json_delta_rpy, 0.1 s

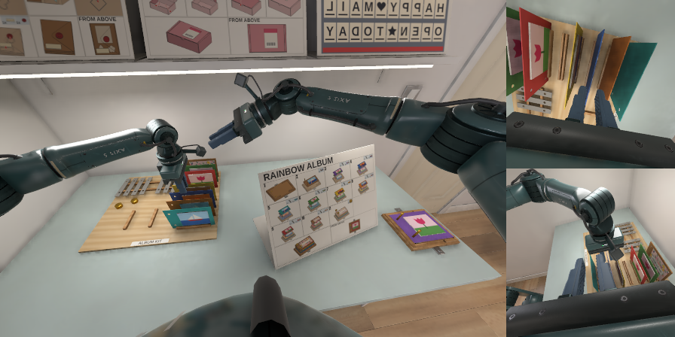R 490 131 340, -17 86 -48, 98 19 0, 20. L 506 270 145, 5 1 -100, -98 -17 -5, 16. Base. Head 4 39. Camera 115 6 558, 78 5 -63, 7 -100 0

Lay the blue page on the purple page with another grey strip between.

{"left": {"position": {"x": 0.7, "y": -0.4, "z": -8.9}, "rotation": {"roll": 0.0, "pitch": -0.3, "yaw": 0.0}}}
